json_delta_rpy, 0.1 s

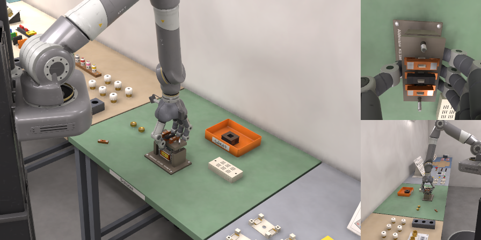R 463 210 84, 2 1 -100, 88 47 3, 46, tips 0 -37 176, 30 33 178, 0 33 178, -30 33 178. Base. Camera 62 -1297 1123, 24 82 -52, 97 -25 4

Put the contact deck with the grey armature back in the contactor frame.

{"arm": {"position": {"x": -0.2, "y": 0.2, "z": -2.9}, "grip": 0.21}}
